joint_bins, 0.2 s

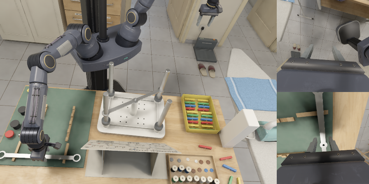R joints 47 63 16 38 -32 68 -87, 511 -617 55, 0 0 -100, 82 -58 0, 40. L joints 13 9 -23 77 -13 83 -63, 365 505 383, 0 0 -100, -46 -89 0, 65. Torso joints 581. Base. Camera 981 -544 1061, -44 43 -79, 57 81 13

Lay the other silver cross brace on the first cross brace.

128 134 127 125 128 125 128 93 128 128 128 128 128 128 128 151 128 128 128 128
